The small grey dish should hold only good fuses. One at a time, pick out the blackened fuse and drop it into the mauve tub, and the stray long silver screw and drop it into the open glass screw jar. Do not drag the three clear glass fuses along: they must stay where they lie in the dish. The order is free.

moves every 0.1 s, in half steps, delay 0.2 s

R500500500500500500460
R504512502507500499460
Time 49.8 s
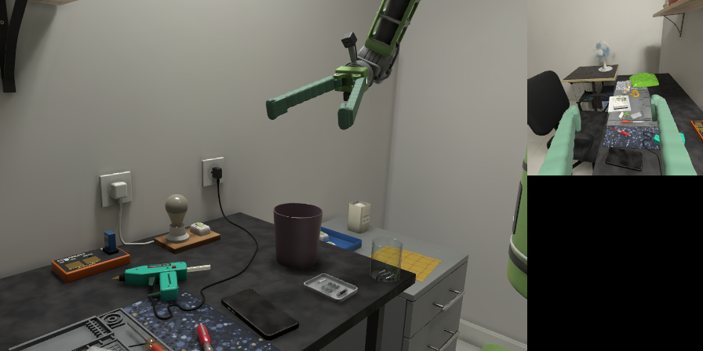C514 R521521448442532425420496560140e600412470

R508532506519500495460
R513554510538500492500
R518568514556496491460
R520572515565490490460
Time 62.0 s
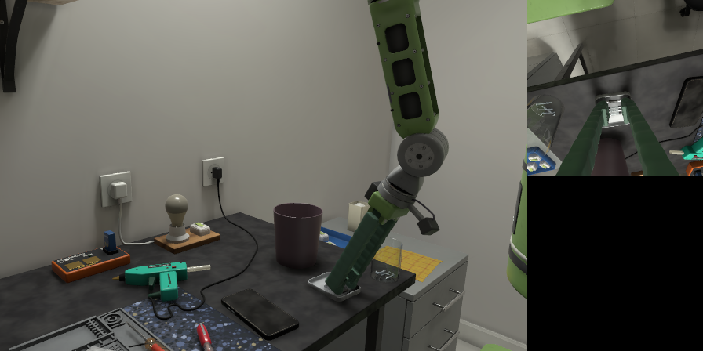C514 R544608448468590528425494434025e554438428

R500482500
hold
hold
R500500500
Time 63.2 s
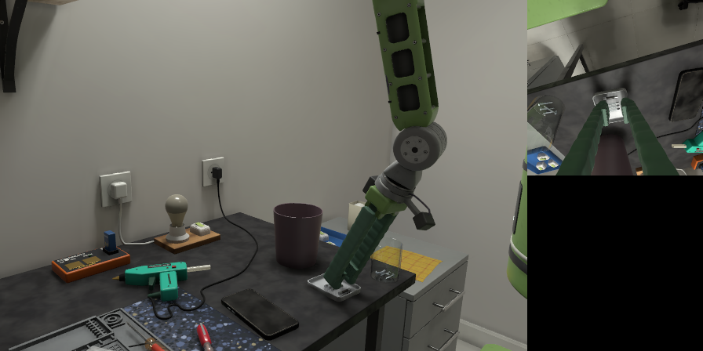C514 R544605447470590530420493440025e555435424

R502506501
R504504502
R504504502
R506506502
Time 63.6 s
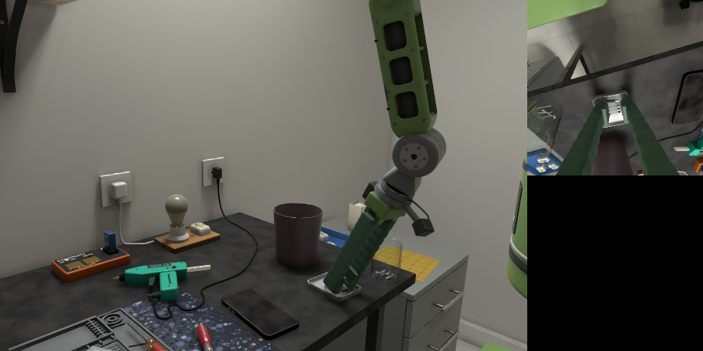C514 R544608447470590530420494440025e554438425

hold
R504508502
hold
hold
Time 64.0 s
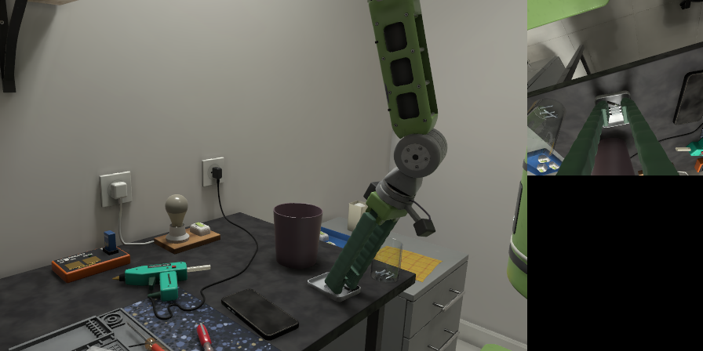C514 R544608448470590530420494440025e554438425

hold
R499504502
R500504500500500500475
hold
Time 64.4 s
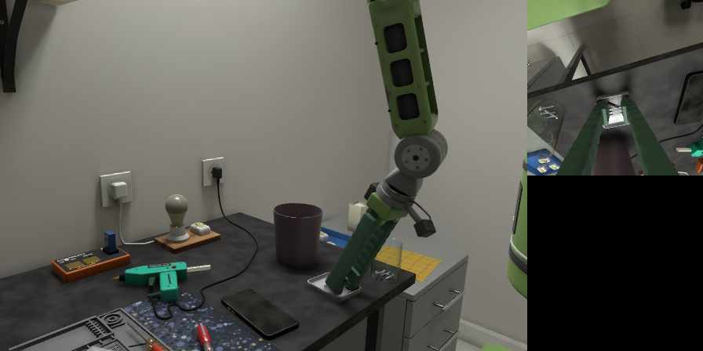C514 R545608448470590531420494440025e554438425

hold
hold
hold
hold
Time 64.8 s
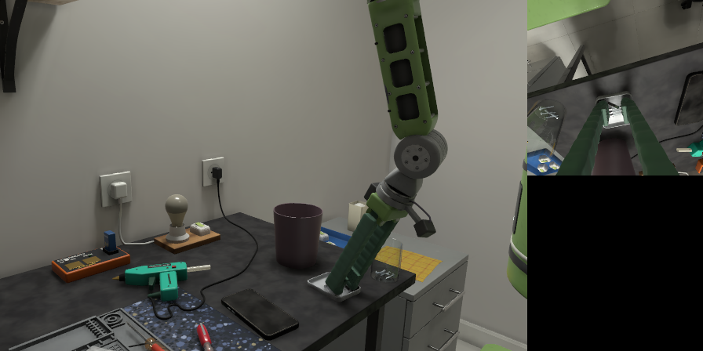C514 R545608448470590531420494440025e554438425

hold
hold
hold
hold
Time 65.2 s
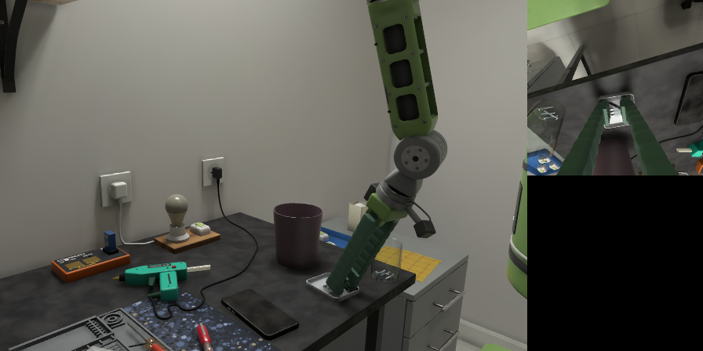C514 R545609448470590531420494440017e554439425

hold
hold
hold
hold
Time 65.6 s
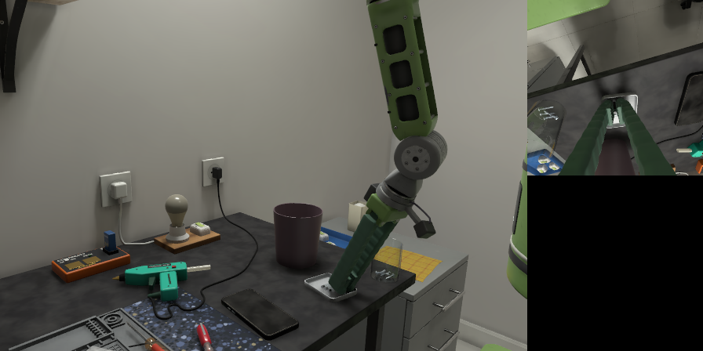C514 R545609448470590531420494440005e554439425

R499480502500498500500
R498456504
R495430511498496499500
R490414520498494499500
R485410531500494500500
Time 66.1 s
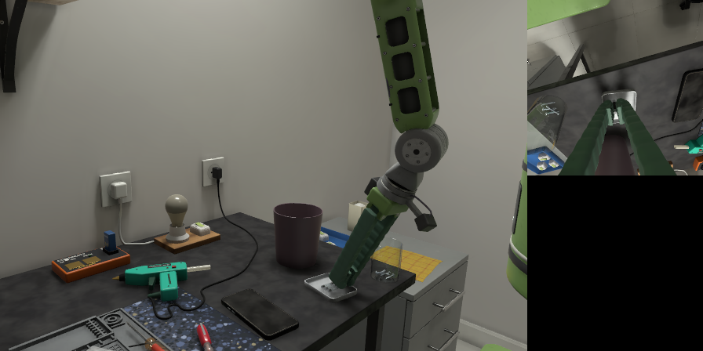C514 R545604448470590530421494439005e556434426

R479416539501496503500
R472424551
R468432560501498503500
R465440568503498503500
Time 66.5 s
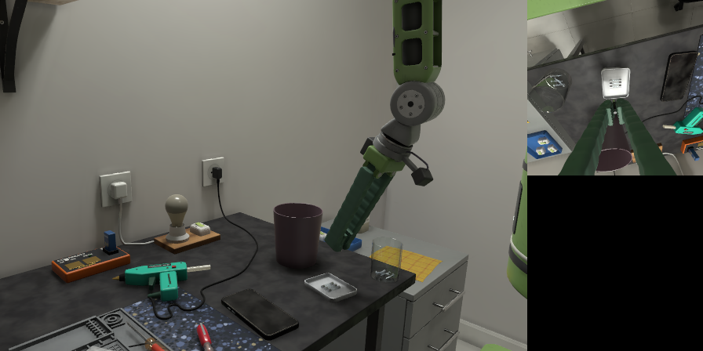C514 R541585454468590528423493436005e571414430

R463450573
R458464580503500503500
R456478584504498502500
R456496584503496499500
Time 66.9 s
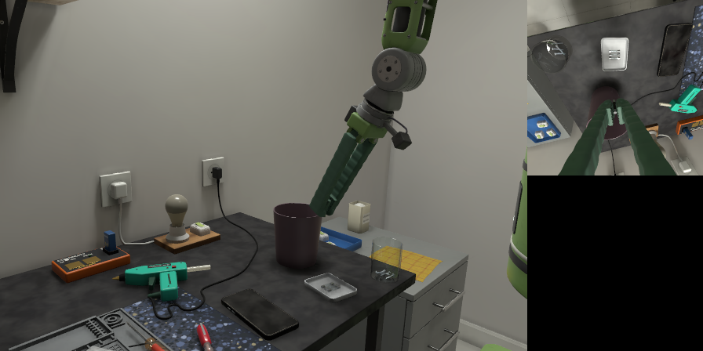C514 R534572469466589529424492435005e583404436

R459512578501496498500
R472526556499496497500
R487532527500496496500
R494522508
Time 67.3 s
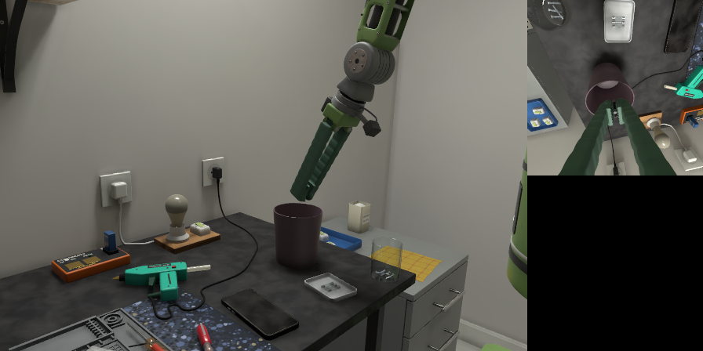C514 R525571487466590528426493433005e584407445

hold
hold
hold
R500500500500500500512
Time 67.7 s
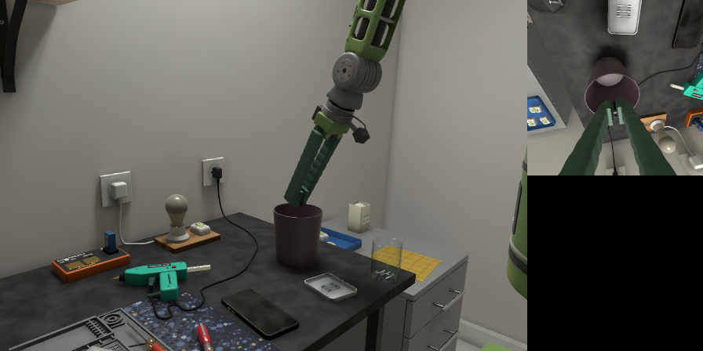C514 R523575490467590527427494432005e581411449

hold
hold
hold
hold
hold
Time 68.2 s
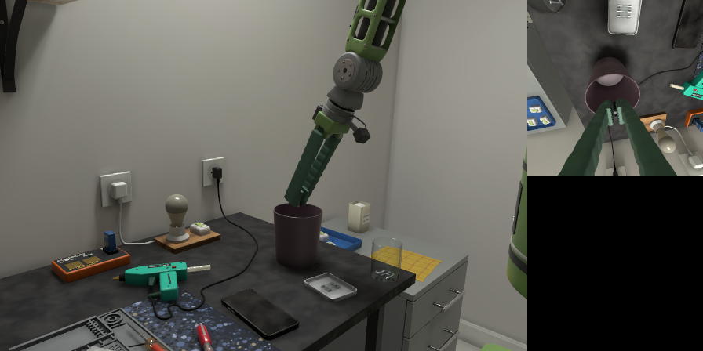C514 R523575490467590527427494432005e582411449

hold
hold
R500496500500500500540
R506480496500500500540
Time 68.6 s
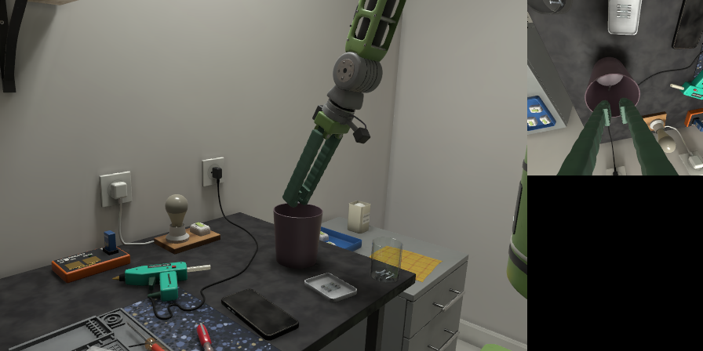C514 R523575490467590527427494432018e582411449

R509460493500500500540
R511446489500500500540
R513444490498500499540
R513444490498500499540
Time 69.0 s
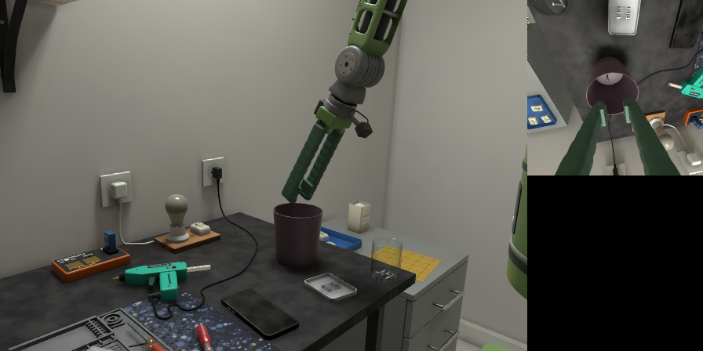C514 R524571490467590528427494432039e584408447

R514450493500502500540
R509462493500500500540
R507472494501500498540
R509474495499500497540
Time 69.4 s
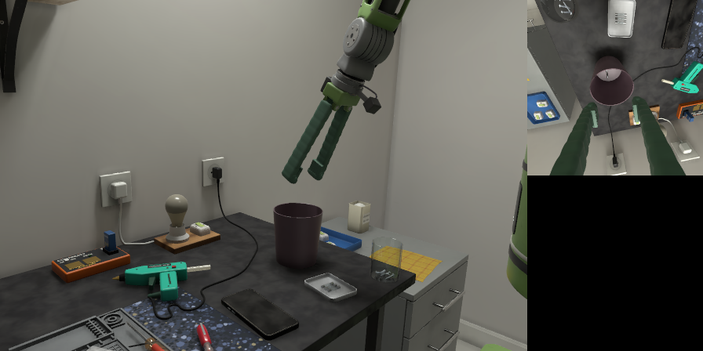C514 R527559487466590527427493432075e593399442

R507472494499500497540
R506472496499500497539
R506474496e521482487
R506470496
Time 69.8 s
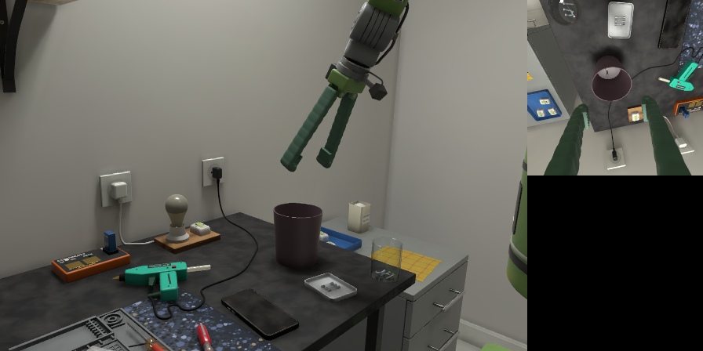C514 R528552486466590527427493432111e598394438

R511456489
R510442487
R509466489498500499500
R502488494
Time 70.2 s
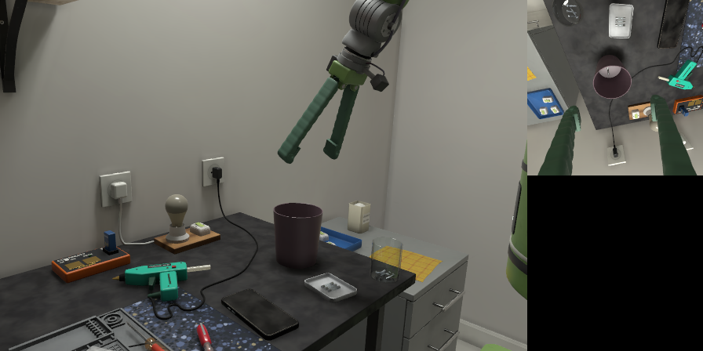C514 R529547486467590528427494432140e602392436

hold
hold
hold
hold
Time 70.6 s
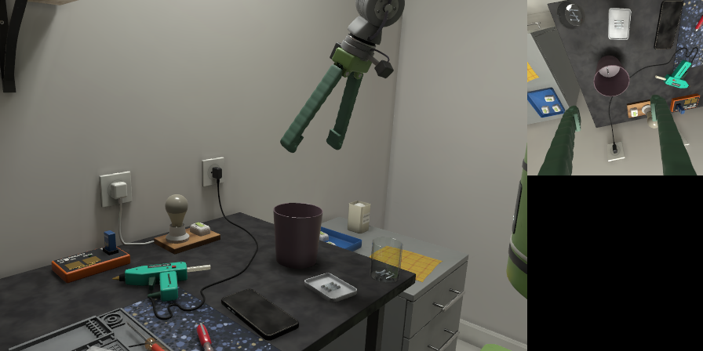C514 R530542485467590527427494432140e606389433

hold
hold
hold
hold
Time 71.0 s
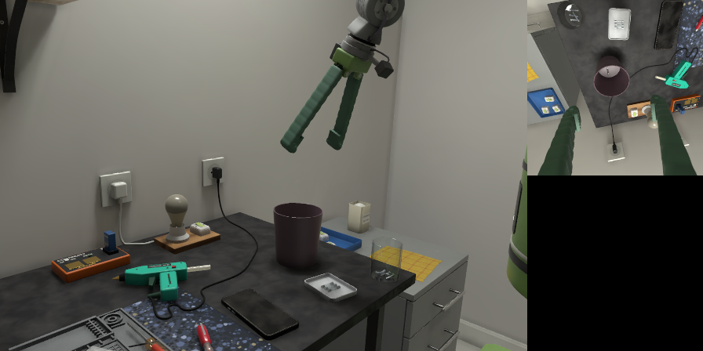C514 R530543484467590527427494432140e605389434

hold
hold
hold
hold
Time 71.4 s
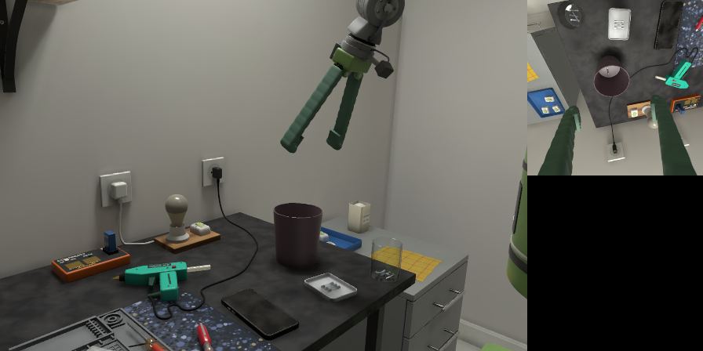C514 R530543484467590527427494432140e605389434

done
